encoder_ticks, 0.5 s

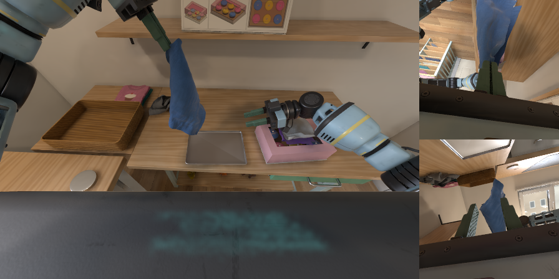R joints 61 48 -58 87 133 -60 -77, 489 -150 190, 2 94 -34, -100 1 -1, 40. L joints 107 25 -60 69 109 -105 -44, 503 113 441, -7 -47 -88, 99 -15 0, 2. Torso joints 514. Base. Head 0 52. Camera 92 0 572, 62 0 -79, 0 -100 0
2747,2596,1392,3037,3556,1362,1175,40,3263,2334,1361,2836,3286,856,1545,2,514,0,0,2048,2048,2640

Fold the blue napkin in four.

2746,2596,1392,3035,3557,1362,1174,40,3334,2286,1245,2740,3346,819,1356,0,514,0,0,2048,2047,2640
